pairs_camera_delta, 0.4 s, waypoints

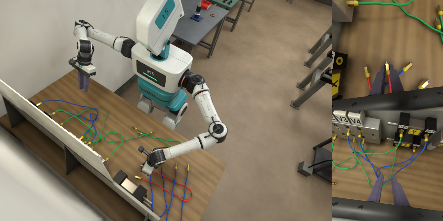R -487 -129 1077, -29 76 58, -82 -51 25, 26. L -130 326 1067, -37 42 83, 39 -73 55, 15. Base. Camera 1095, 9 -57 -82

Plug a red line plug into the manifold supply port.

R: position x=+0 y=+0 z=+0 | L: position x=+35 y=-91 z=-128 rotation rx=+5.7 ry=-8.2 rz=+9.7 grip=-14 | base forward=+0 left=+0 turn_left=+0.0
